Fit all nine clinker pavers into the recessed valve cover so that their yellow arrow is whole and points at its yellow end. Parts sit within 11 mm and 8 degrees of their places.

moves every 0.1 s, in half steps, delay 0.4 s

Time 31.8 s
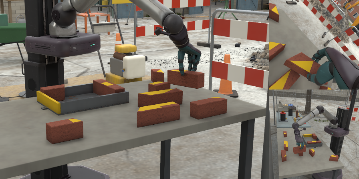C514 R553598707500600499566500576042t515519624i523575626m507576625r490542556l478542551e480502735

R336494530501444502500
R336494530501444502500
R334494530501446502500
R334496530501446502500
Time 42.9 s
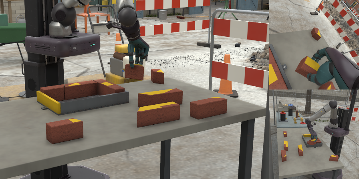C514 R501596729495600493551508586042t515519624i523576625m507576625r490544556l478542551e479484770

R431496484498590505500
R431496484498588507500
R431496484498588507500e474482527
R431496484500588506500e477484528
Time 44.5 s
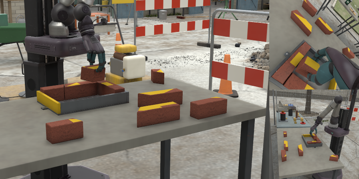C514 R459597720488598516559521422042t515519624i523576625m507576625r490544556l478542551e463471782

hold
hold
R496502501
R495508504
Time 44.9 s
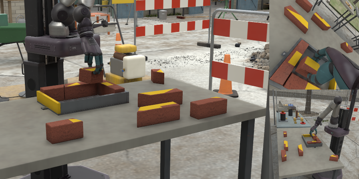C514 R457599720488598517554521418042t515519624i523576625m507576625r490544556l478542551e466473781

R495520504e539528491
R497532503e556544483
R498544501
R498550501
R496550501
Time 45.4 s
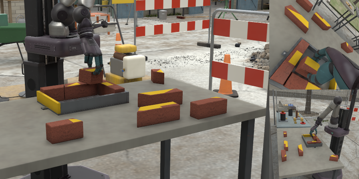C514 R457600720488598517554521418042t515519624i523576625m507576625r490544556l478542551e466473781

R498548505
R496542506
R496534506
R497522503t504534489i499482496m499482494
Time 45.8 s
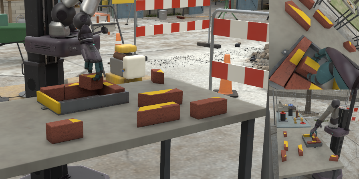C514 R457607720488598517554521418042t515519624i523576625m507576625r490544556l478542551e477481777

R499516503t503526493i499486497m499486496
R499510503t501509499i500495500m500495499
R498506501t500499500i499501500m500501500
R500500496t499497500i499503500m500503500
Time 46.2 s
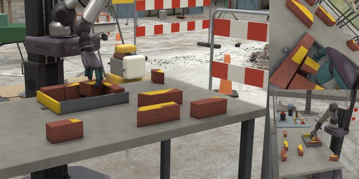C514 R457614721488598517554521418042t515519624i524576625m507576625r490544556l478542551e486491773

R502498493t499496500i500505500m500505500
Rt499494500i500506500m500505500r500498504l501498503
Ri500501500m500502500r500499503l501497504
Rr500498507l500499503
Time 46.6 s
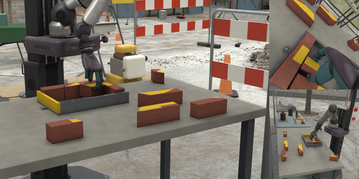C514 R457616722488598517554521418045t515517625i524577626m507577626r490544556l478542551e488494772

Ri500498500m500499500r500499504l500499502
Rr500500504l500500502
Rr500500502
Rt500500499r500500502l500500502
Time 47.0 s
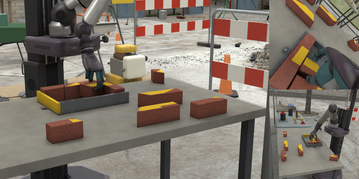C514 R458616721488598517554521418055t515512625i523582626m507582626r490542559l479540554e488494772

hold
R498500501r500500502l500500502
R498500501t500501500r500499501
Rr500499501
Rl501500501
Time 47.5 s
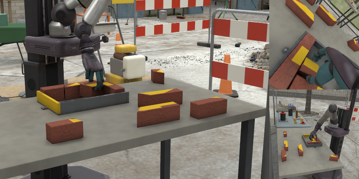C514 R458616721488598517554521418054t515512624i523580626m507581626r490541564l478540556e488494772

Rt501502501l501499501
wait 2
R498494501e499498509
R498486501t501502500
R498474501t501502500
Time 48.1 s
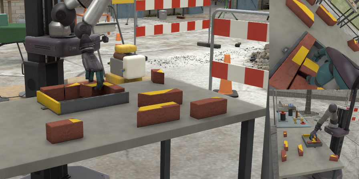C514 R458616721488598517554521418054t514512624i523580626m507581626r490540566l479539559e488494772

R500462500t501499500i500503500m500502500
R516452496499502498500t500497500
R538446487497502499500e432430541
R577452477494504496500e441442547
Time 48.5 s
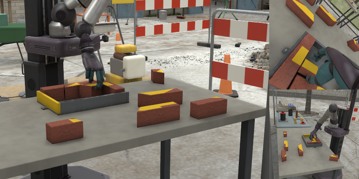C514 R458615721488598517554521418053t515513625i523580626m507581626r490540566l479539559e487493773

R611464465492504495500e460464541
R637480460489506494500e484488530
R649490457489506494500e505506518
R654496455489506494500e517514504
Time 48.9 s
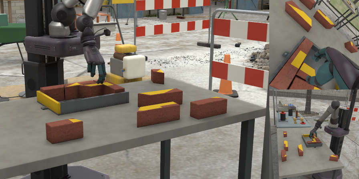C514 R461607720489598517553520418057t515511625i523583626m507583626r490540566l479539559e479484777

R654498455488506492500e522518491
R654500455488506492500e524520478
R652504456488506492500e531530475
R652520456488508492500
